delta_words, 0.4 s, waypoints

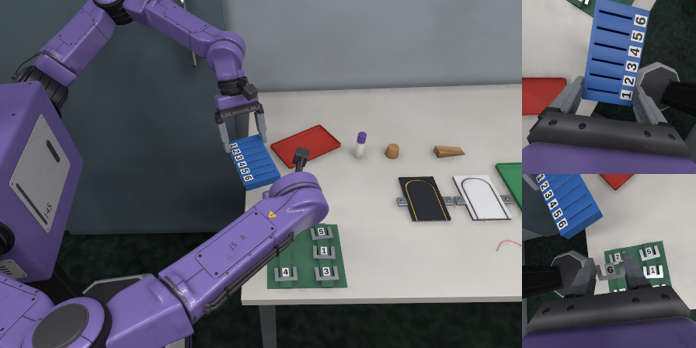R 19 609 481, -9 81 58, 99 10 1, 47. L -65 604 685, 14 92 -38, -94 0 -34, 82. Camera 746, -3 72 69, 100 4 0

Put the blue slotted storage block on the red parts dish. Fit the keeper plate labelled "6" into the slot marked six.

R left 16 up 54 away 23 tipaway 24 ccw 6 tipleft 2 close 10 L left 5 up 1 away 2 cw 2 close 10
